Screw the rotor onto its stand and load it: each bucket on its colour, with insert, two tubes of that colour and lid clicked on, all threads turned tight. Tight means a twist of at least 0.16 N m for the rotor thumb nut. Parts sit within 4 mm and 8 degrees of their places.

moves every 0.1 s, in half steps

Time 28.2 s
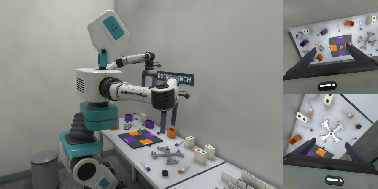C510 R539591493497600504446502416128e520531418 L512557585500600500553500415128e451501628

R506504500492502497500
R507502498494502498500
R503502497497502497500
R503502499497500497500
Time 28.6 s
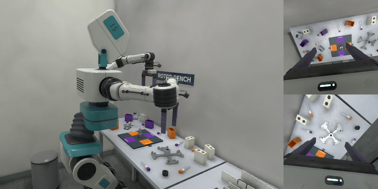C510 R540592493500600501445501417128e522530420 L512557585500600500553500415128e451501628

R502500501498500499500
R500500500
hold
hold
hold
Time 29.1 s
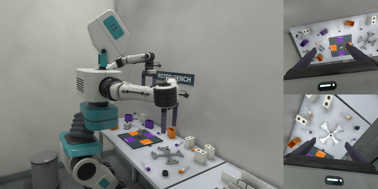C510 R540592493500600500445500417128e522530420 L512557585500600500553500415128e451501628

R500506500500500500460
R500514500500500500460
R500536500500500500460
R500558500500500500460e498504499
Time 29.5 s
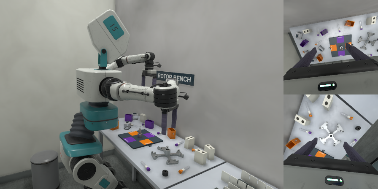C510 R540596493500600500445500417104e522531420 L512557585500600500553500415128e451501628

R500576500500500500460
R502582501501500498460
R500570500
R500550500
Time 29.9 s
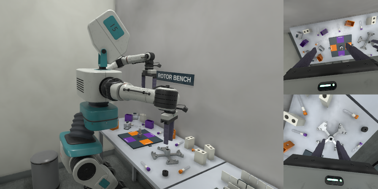C510 R540612493500600500445500417048e523533421 L512557585500600500553500415128e451501628

R500526500
R500510500
R500504500
hold
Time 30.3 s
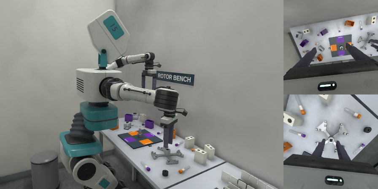C510 R540616493500600500444500417048e524534421 L512557585500600500553500415128e451501628

hold
hold
R500502500
R499506497
R499518497499500502500
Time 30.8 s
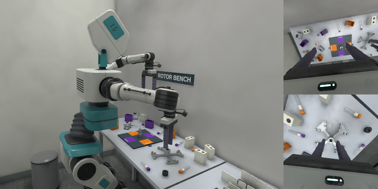C510 R540617493500600500444500417048e523534421 L512557585500600500553500415128e451501628

R498530499
R500538500
R498540499
R500532500
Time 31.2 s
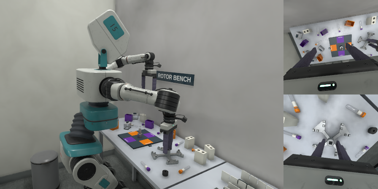C510 R539626493499600500444499417048e525535423 L512557585500600500553500415128e451501628

R500524500
R500514500
R500506500
hold
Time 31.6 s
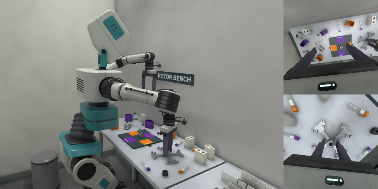C510 R540628493500600500444500417048e525536423 L512557585500600500553500415128e451501628

hold
R500500500500500500478
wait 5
R500498500500500500492
R500496500
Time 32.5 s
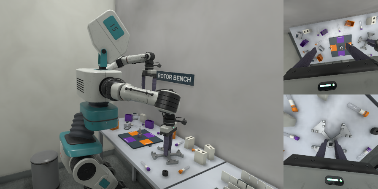C510 R539628493500600500444500417032e525536423 L512557585500600500553500415128e451501628

R499492502
R495480507500496500500
R490466515500490500500
R479450533500480500500e513482516 Le500500500
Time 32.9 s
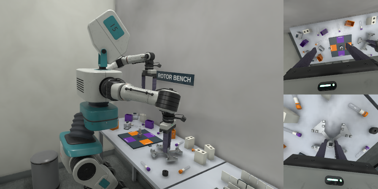C510 R538623495499600500449499414032e526536424 L512557585500600500553500415128e451501628

R467436548500470500500e524478532
R456430562500460500500e533476544
R446432572500452500500e541476562
R444434577500450500500e542470575 Le501508503
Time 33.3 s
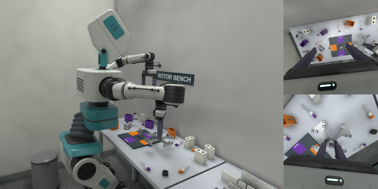C510 R527609509500600499480499402032e533530434 L512557585500600500553500415128e451501628

R442438581502450501500e540466587
R439450584502450501500e537468597
R436466587502450501500e531472612
R434482591502450501500e523480622
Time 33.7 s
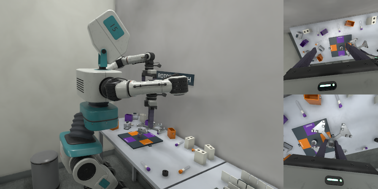C510 R514600529500600499519500402032e541523456 L512557585500600500553500415128e452502628

R434492591502452501500e514488624
R439502584502456501500e504496617
R447508574502462501500e497504599
R462512552502474501500e493508570
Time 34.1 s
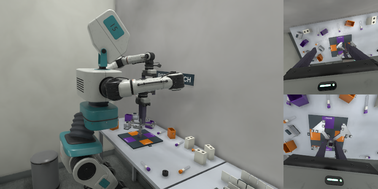C510 R501601546500600499549500413032e543522483 L512557585500600500553500415128e452502628

R478512530502484501500e494506540
R493508514
R499504504500498500500
hold
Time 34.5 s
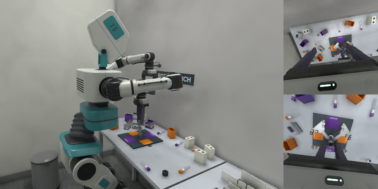C510 R499603549500600500553500415032e542523488 L512557585500600500553500415128e452502628

hold
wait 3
R500500500
R500502500
R500510500
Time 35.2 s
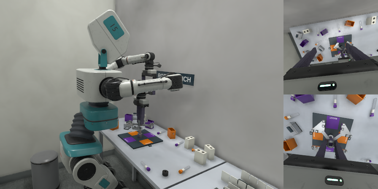C510 R499604549500600500553500415032e542524488 L512557585500600500553500415128e452502628

R500518500
R500522500
R500522500
R500518500
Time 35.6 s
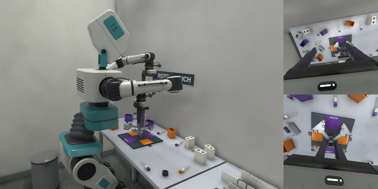C510 R499609549500600500553500415032e542527489 L512557585500600500553500415128e452502628

R500512500
R500506500
hold
hold
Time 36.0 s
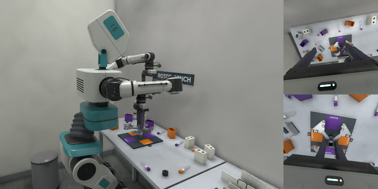C510 R499611549500600500553500415032e542528489 L512557585500600500553500415128e452502628

hold
R500500500
R500504500
R500514500
R500522500
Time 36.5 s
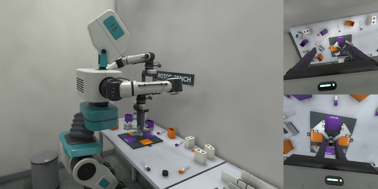C510 R499612549500600500553500415032e542529490 L512557585500600500553500415128e452502628

R500522500
R500520500
R500514500
R500508500
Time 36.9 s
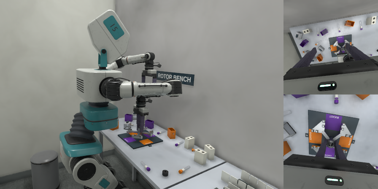C510 R499618549500600500553500415032e542532490 L512557585500600500553500415128e452502628

R500504500
hold
R500504500
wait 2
R500506500502500501516
hold
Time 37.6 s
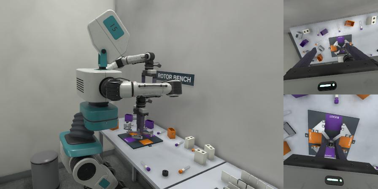C510 R499619549500600500553500415032e542533490 L512557585500600500553500415128e452502628

R500506500500500500500
hold
hold
hold
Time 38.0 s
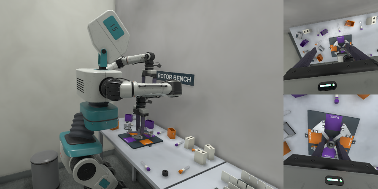C510 R499619549500600500553500415048e542533490 L512557585500600500553500415128e452502628

R501498498
R500494500
R500482500
R501462498
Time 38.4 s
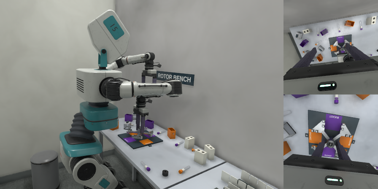C510 R499617549500600500553500415048e542532490 L512557585500600500553500415128e452502628

R504444489500502500500
R511438476500504500500
R521450455500508500500e506468438
R535474428500512500500e504478410
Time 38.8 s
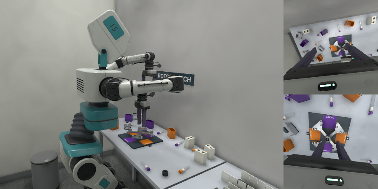C510 R502605543500600501550501414048e543525481 L512557585500600500553500415128e452502628

R545496408500516500500
R549510397497516501500
R551516391497518501500
R551518391498518499500
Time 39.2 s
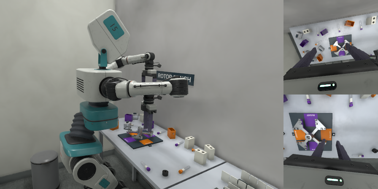C510 R512606521499600501539501408048e540527452 L512557585500600500553500415128e452502628

R552518389498518499500
R552518389498518499500
R552518389498518499500
R554518390498520499500
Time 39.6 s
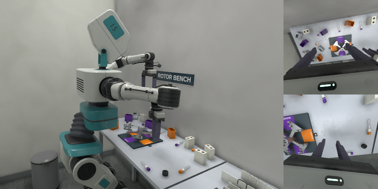C510 R523610497499600501526501403048e524532421 L512557585500600500553500415128e452502628

R552518389498520499500
R547518390498518499500
R537516388498518499500e399522443
R521516386498518499500e397522451
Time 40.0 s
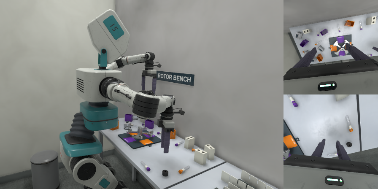C510 R533614472499600501512501401048e501537404 L512557585500600500553500415128e452502628

R502516392499518497500e396520464
R487516401496516499500e400512469
R484518422498512499500e423508484
R490518447498508499500e452504493
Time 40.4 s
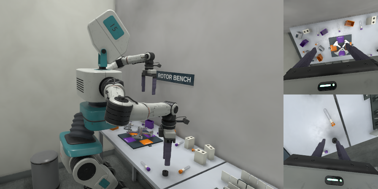C510 R532618450500600501500501400048e479540398 L512557585500600500553500415128e452502628

R493516472498504499500
R498510489
hold
hold
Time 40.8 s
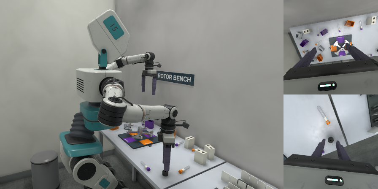C510 R531620446500600500498500400048e475540397 L512557585500600500553500415128e452502628

hold
R499500502500502500497
hold
R500502500
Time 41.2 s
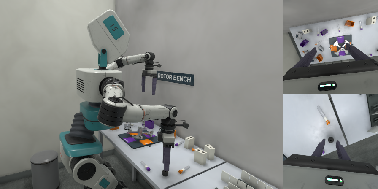C510 R531620447500600500497500400045e475540397 L512557585500600500553500415128e452502628

hold
R501508498500498500500
R499518497
R499530497499498502500
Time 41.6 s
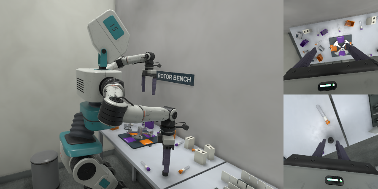C510 R531623446500600500498500400045e476540397 L512557585500600500553500415128e452502628

R501538498
R501536498
R501528498
R500518500e502508501
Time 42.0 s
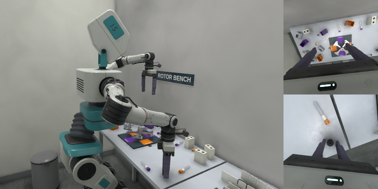C510 R531631446499600500499500400045e479539398 L512557585500600500553500415128e452502628

R500510500e498506499
R500504500
hold
hold
R500500500500500500480
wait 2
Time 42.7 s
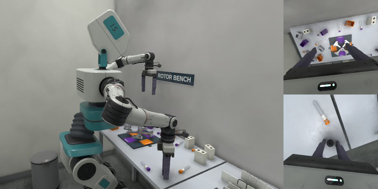C510 R531631446499600500499500400045e479540398 L512557585500600500553500415128e452502628

hold
hold
R500500500500500500493
hold
R500496500
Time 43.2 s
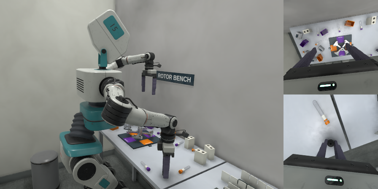C510 R531631446499600500499500400028e479540398 L512557585500600500553500415128e452502628

R501494503
R503486510500496500500
R506478519500490500500
R510474542500480500500
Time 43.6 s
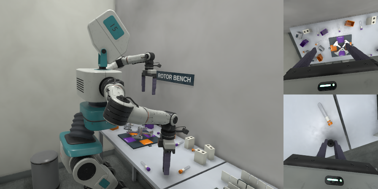C510 R532628449500600500504500400028e480539398 L512557585500600500553500415128e452502628

R515472568500470500500
R513476586500460500500
R507478601500452500500
R491478605500448500500
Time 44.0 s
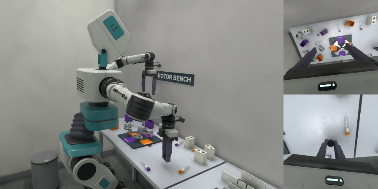C510 R534622469500600499537499407028e499537403 L512557585500600500553500415128e452502628

R476478606502448501500
R464476604502448501500
R454476602502448501500
R452476602502450501500e589474587 Le500500500
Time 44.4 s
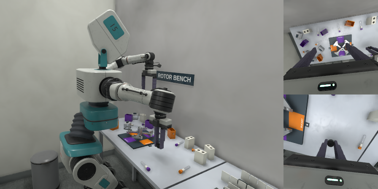C510 R525617493500600499570500429028e519534417 L512557585500600500553500415128e452502628

R452474602502450501500
R452474602502448501500
R451476603501448503500
R453474604499448502500
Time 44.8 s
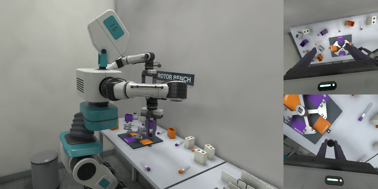C510 R515611515500600499592500462028e537528443 L512557585500600500553500415128e452502628

R451474603502448501500e538472634
R452476602502448501500
R454476600502450501500
R457482593502454501500
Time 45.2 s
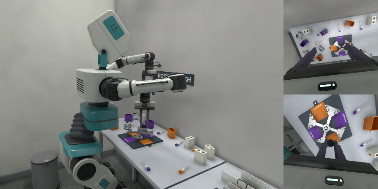C510 R504606538500600499600500500028e543523473 L512557585500600500553500415128e452502628

R463490578502460501500
R474498554502472501500
R486506533502484501500
R494506515
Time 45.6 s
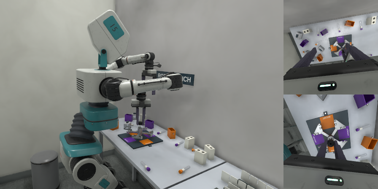C510 R499606548500600499598500519028e542523489 L512557585500600500553500415128e452502628

R499504504
R500502500500500500500
R500502500
hold
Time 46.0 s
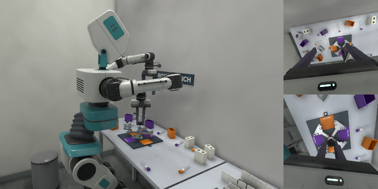C510 R499606549500600499598500519028e542524489 L512557585500600500553500415128e452502628

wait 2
R500502500
R500508500
R500512500
R500514500
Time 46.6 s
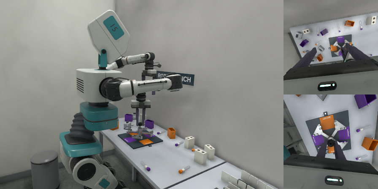C510 R499608549500600499598500519028e542525490 L512557585500600500553500415128e452502628

R500514500e498498506
R500514500e498496506
R500510500e499504504
R500506500e499508502
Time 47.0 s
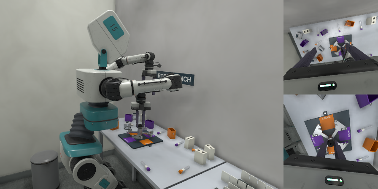C510 R499611549500600499598500519028e542525490 L512557585500600500553500415128e452502628

R501504498
hold
hold
R501504498500514500500 L496504500500500500460
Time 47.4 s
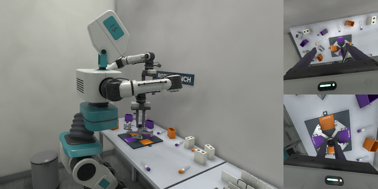C510 R499611549500600499598500518028e542525490 L512557585500600500553500415128e452502628

R501504498500532500500 L489508500499498502460
R501504498500560500500 L471520502496496505460
R501504498500588500500 L452534503493494506500
R501506498500604500500 L432548505491490507500
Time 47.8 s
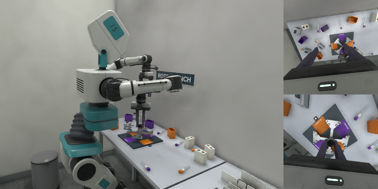C510 R499611549500600499597500476028e542526490 L506561585498600498555499417111e448505632

R501506498500608500500e500500500 L415556505488488510460
R501506498500608500500 L408562506486488514465
R501506498500608500500 L406564506488488515500
R501506498500610500500 L406564506488488515500e437540543
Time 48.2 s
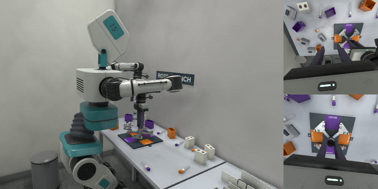C510 R499611549499600500539500408028e542526490 L483577586489598487564497423054e436513644

R501506498498610499500 L405564508488488515500e430534538
R501506498498608499500 L406564506488488515500
R501506498499608497500e498498506 L406562506488488515500
R501506498499608497500 L408560506490488515500
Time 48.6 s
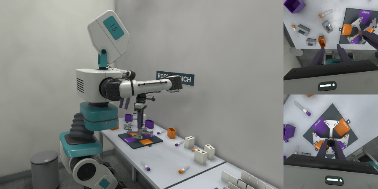C510 R499611549500600500459500409028e542526490 L462591588480595476571497430054e420522651

R501506498498608499500 L412558506491490514500
R501506498498610499500 L428550505491492512500
R501506498499610497500 L443538504494494511500
R501506498499608497500e501498503 L465522502497496508500
